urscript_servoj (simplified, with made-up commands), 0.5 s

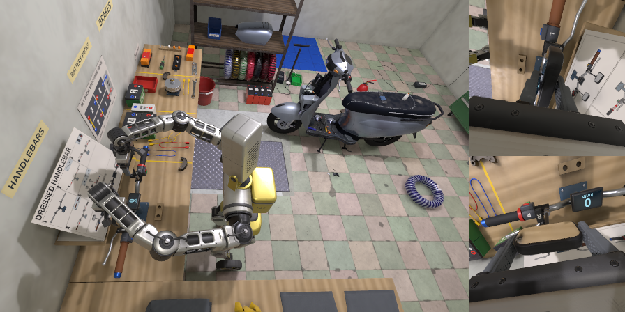R joints 106 17 -88 56 -81 104 -139, 553 -125 339, 0 0 -100, 0 100 0, 100. L joints 110 16 -95 55 -74 101 129, 554 120 340, 0 0 -100, 100 -1 0, 27. Torso joints 457. Base. Camera 192 470 1353, -12 -54 -83, -99 3 12
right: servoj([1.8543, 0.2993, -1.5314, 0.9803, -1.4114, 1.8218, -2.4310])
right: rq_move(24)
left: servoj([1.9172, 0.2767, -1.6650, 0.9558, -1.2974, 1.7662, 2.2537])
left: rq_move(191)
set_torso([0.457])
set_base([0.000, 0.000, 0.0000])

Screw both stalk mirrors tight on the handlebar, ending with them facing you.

right: servoj([1.8562, 0.2996, -1.5347, 0.9811, -1.4083, 1.8206, -2.3128])
right: rq_move(47)
left: servoj([1.9141, 0.2795, -1.6569, 0.9593, -1.3048, 1.7684, 2.1383])
left: rq_move(254)
set_base([0.000, 0.000, -0.0003])
